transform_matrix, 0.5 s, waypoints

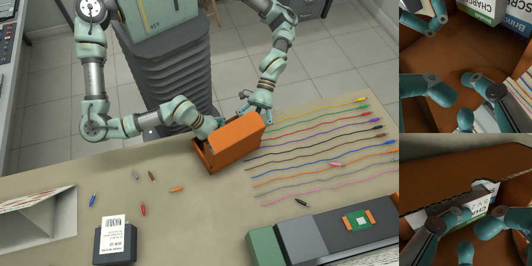R 488 -8 58, 32 46 -83, 47 68 56, 10, tips 0 1 146, 16 10 108, -16 9 108. L 546 74 133, 51 -71 -49, -29 40 -87, 10, tips 0 2 148, 16 -10 108, -16 -9 108. Base. Camera 875 -270 944, -45 20 -87, 51 86 -7
right matrix: -0.825 0.466 0.319 0.488 0.565 0.684 0.461 -0.008 -0.004 0.561 -0.828 0.058; gripper: 0.010; thumb: 0.000 0.001 0.146; index: 0.016 0.010 0.108; middle: -0.016 0.009 0.108
left matrix: -0.812 -0.287 0.508 0.546 -0.584 0.397 -0.708 0.074 0.002 -0.872 -0.490 0.133; gripper: 0.010; thumb: 0.000 0.002 0.148; index: 0.016 -0.010 0.108; middle: -0.016 -0.009 0.108
base: 0.000 0.000 0.000

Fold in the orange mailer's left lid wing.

right matrix: -0.824 0.473 0.310 0.486 0.566 0.691 0.450 -0.011 -0.001 0.547 -0.837 0.046; gripper: 0.028; thumb: 0.000 -0.029 0.156; index: 0.017 0.009 0.108
left matrix: -0.982 -0.085 0.169 0.537 -0.189 0.437 -0.880 0.109 0.001 -0.896 -0.445 0.135; thumb: 0.000 0.000 0.147
base: 0.000 0.000 0.001
